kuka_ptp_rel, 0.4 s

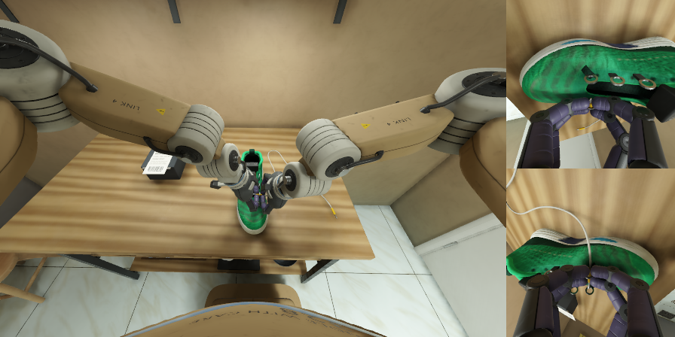R joints 99 10 -104 116 -63 -27 11, 393 -28 71, 40 30 -87, -91 6 -40, 0, tips 0 -10 130, 0 7 131. L joints 109 3 -116 105 -45 -8 10, 393 -14 73, 25 -34 -91, 97 3 26, 2, tips 0 10 130, 0 -9 130. Torso joints 453. Base. Head 0 48. Camera 105 0 520, 67 0 -75, 0 -100 0

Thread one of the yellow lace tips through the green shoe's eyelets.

R: GRIP(6.7)
R: SET_thumb({thumb_x 0.0, thumb_y -8.0, thumb_z 2.9})
R: SET_index({index_x 0.0, index_y 9.0, index_z 2.6})
L: GRIP(0.0)
L: SET_thumb({thumb_x 0.0, thumb_y -1.7, thumb_z -0.8})
L: SET_index({index_x 0.0, index_y 4.1, index_z -2.1})
